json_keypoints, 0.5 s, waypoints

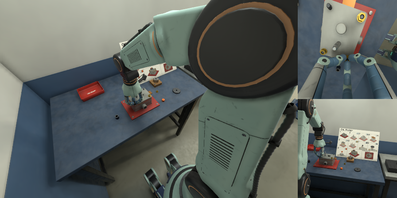R 408 28 94, 5 -4 -100, -97 24 -5, 7, tips 0 -12 145, 10 6 145, -10 5 145. Camera 47 168 554, 55 -36 -76, -55 -84 0
{"arm": {"points": [402.7, 32.3, 213.6, 421.1, 24.8, 94.5, 395.2, 31.1, 93.1], "thumb": [0.0, -11.6, 145.4], "index": [9.6, 6.1, 145.4], "middle": [-9.8, 5.4, 145.4]}}

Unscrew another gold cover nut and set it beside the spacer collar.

{"arm": {"points": [402.3, 31.7, 220.6, 422.0, 21.0, 101.7, 393.9, 34.9, 99.9], "thumb": [0.0, -15.2, 145.8], "index": [12.1, 7.9, 145.8], "middle": [-12.3, 6.6, 145.9]}}
